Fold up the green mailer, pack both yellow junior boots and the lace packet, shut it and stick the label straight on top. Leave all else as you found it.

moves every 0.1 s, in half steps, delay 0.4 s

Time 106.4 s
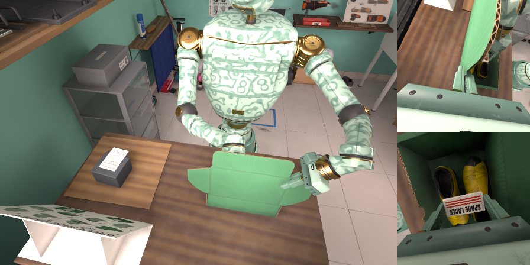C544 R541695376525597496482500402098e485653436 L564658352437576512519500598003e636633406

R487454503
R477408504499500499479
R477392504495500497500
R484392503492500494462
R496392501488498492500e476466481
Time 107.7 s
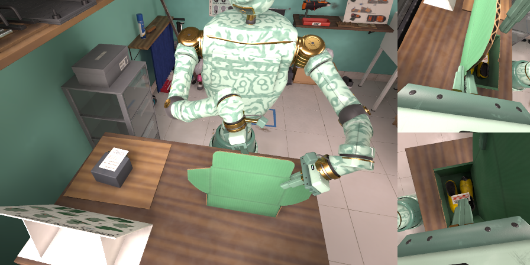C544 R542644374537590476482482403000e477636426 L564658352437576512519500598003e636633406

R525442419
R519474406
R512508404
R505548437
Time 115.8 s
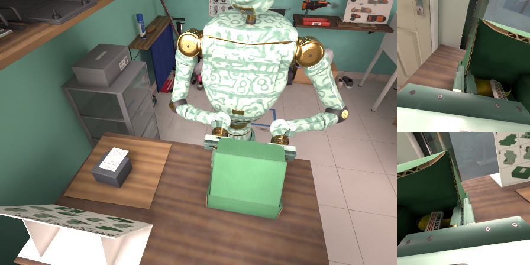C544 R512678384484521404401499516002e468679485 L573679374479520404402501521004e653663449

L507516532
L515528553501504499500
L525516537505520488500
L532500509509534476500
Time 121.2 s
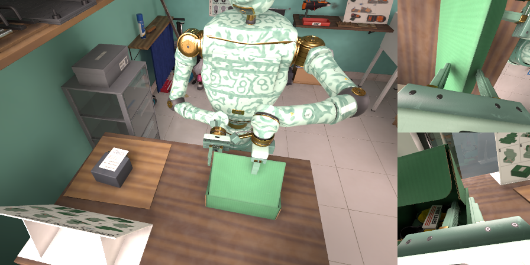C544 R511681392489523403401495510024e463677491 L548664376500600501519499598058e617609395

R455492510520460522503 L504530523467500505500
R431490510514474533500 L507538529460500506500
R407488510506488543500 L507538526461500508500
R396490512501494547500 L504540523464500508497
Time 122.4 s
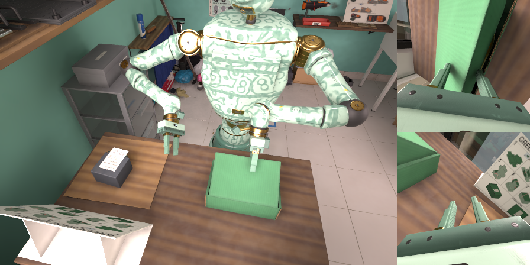C544 R464677402499551414437432461035e414626499 L550681386491588453517548586068e626624399

R410502555500498545500 L504520531537500494506
R410502555499498535500 L505530527529500496500
R411502557499500523503 L505532517519500497500
R411502557499500511500e507440523 L504526510511500498500
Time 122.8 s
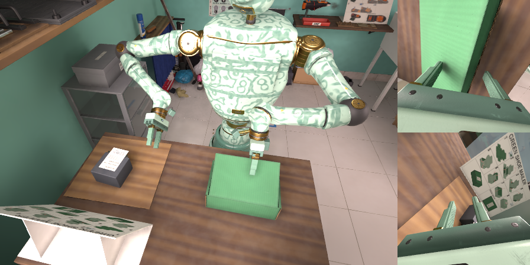C544 R442677415481547414470413460038e412611507 L551682390497599484519517597101e624621398

R417502552 L501516504507500499500
R448502532 L501508501
R484500512 L503498500501500501500
R499500501 L510460491503500513500
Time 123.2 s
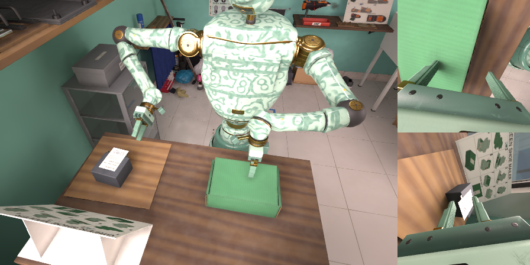C544 R424678426474542413487409460041e413597512 L551688394500600498519502598108e623624399

L523424474505500527482
L547434453505500533500
L566464433506500534460
L577480424506500534460
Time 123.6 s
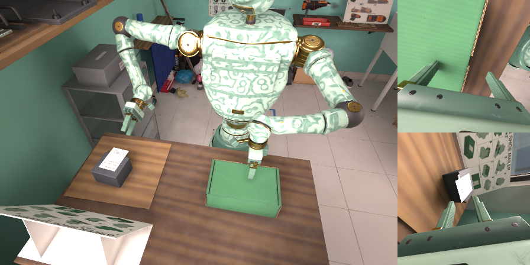C544 R415678432474542413488409460041e414593513 L552688394498600501520500598107e626623399

L580486421505500533460
L578488423505500533460
L574488429504500531480
L547492456502500520500
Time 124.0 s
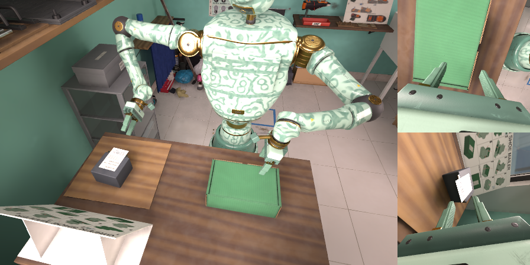C544 R415678432474542413488409460041e414593513 L565676380471595507520499598049e646622407

L516498485
hold
hold
hold
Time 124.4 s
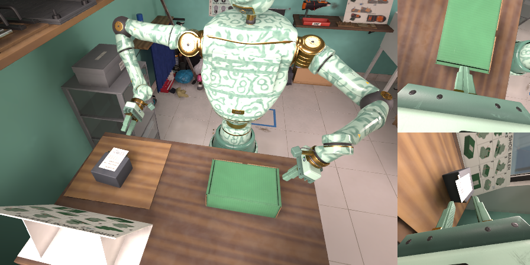C544 R415678432474542413488409460041e414593513 L578674366452587510519499598000e655624414

hold
hold
R501500499
hold
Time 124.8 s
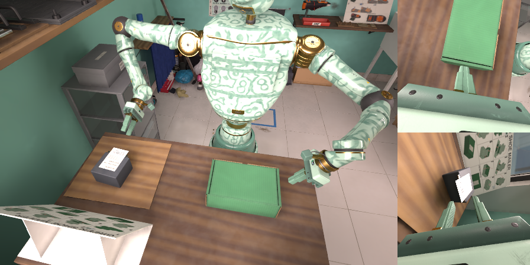C544 R415678432473542413488409460041e414593513 L579674366451587510520500598000e655624414

hold
hold
R493520483486500505495
R485540465471500510489
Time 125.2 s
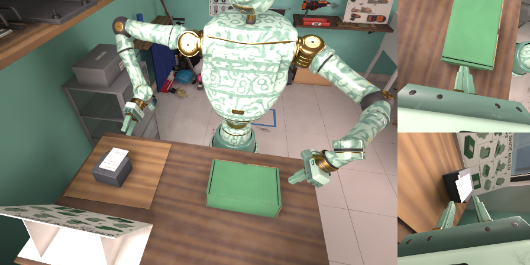C544 R416678431473542413488409460041e414593513 L579674366451587510520500598000e655624414

R486546457465500509500
R489540457465500509496
R490528458474502507500
R491514460484502506500
R490506461491500502500
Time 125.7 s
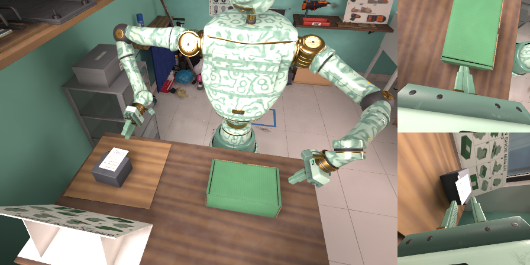C544 R413685425472525407493403476030e412609509 L579674366451587510520500598000e655624414

R491502468
R495500483
R499498496501500501497
hold
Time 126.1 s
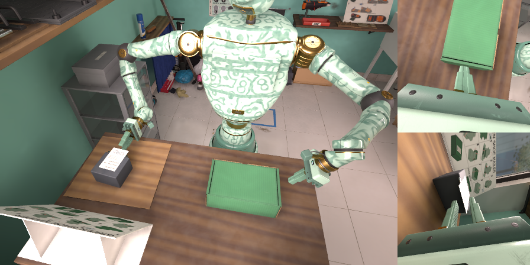C544 R410689416471510405497401490026e414622505 L579674366451587510520500598000e655624414

R500500500500500500476
R500500500
hold
hold
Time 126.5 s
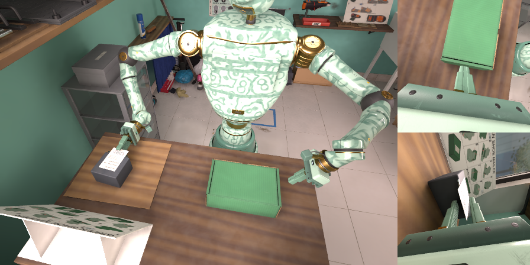C544 R410689413471511405497401490023e414623504 L579674366451587510520500598000e655624414

hold
hold
R501490504
R507474507
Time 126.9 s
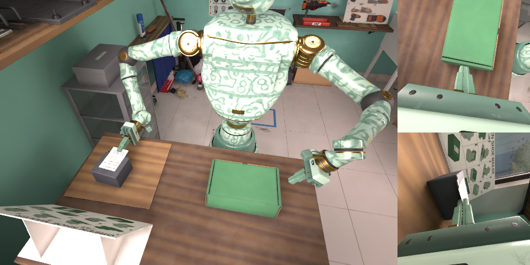C544 R410688413471510405497400491000e414623504 L579674366451587510520500598000e655624414

R532452509
R562438504
R580452485500498500500
R589472464500496500500
R591482455500496500500
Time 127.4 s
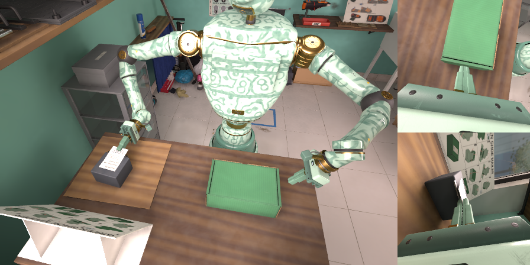C544 R411685414471511405497401490000e413618506 L579674366451587510520500598000e655624414

R589488453
R591492452500496500500
R591492452501496499500
R592494456e526564451
